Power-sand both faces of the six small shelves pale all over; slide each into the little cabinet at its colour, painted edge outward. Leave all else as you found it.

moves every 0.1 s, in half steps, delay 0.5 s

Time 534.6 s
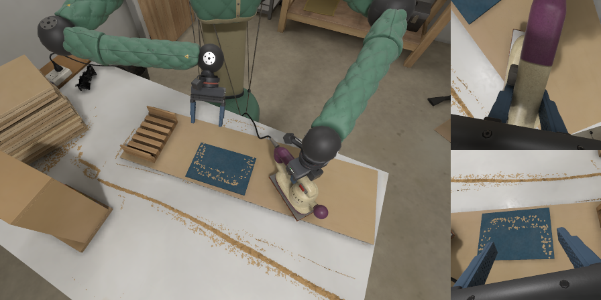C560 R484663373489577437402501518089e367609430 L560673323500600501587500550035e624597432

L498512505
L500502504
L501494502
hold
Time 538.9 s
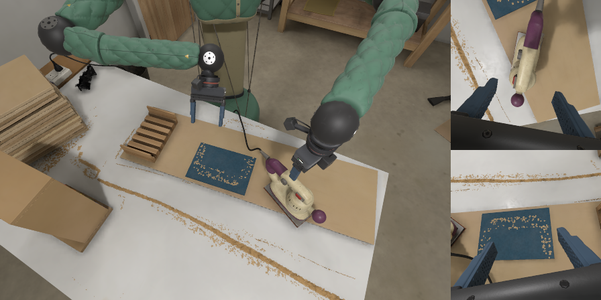C560 R485663373489577437402501518089e367609430 L558646321500600500581500558081e623584432

done
